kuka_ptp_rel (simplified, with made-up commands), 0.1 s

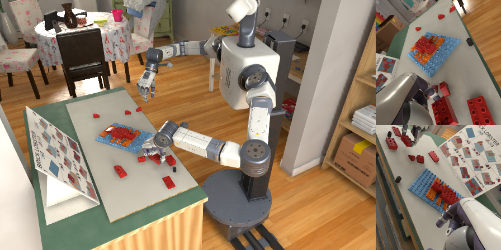R joints 57 59 -55 121 76 -67 5, 483 -174 126, 0 0 -100, 64 77 -1, 25, tips 15 20 124, 15 75 125, 6 43 74, -10 40 66, -22 40 59. L joints 55 63 -62 109 86 -56 -20, 506 222 58, 0 0 -100, -53 85 0, 27, tips 15 -16 124, 16 -73 125, 6 -44 64, -10 -41 57, -21 -41 52. Torso joints 664. Base. Camera 582 1146 888, -18 -79 -58, -97 23 -1

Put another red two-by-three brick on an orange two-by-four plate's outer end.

R: GRIP(24.4)
L: PTP_REL {A1 1.09, A2 -1.76, A3 0.14, A4 -1.02, A5 1.38, A6 -1.86, A7 -2.34}
L: GRIP(12.2)
L: SET_little({little_x -0.3, little_y -1.0, little_z -0.7})
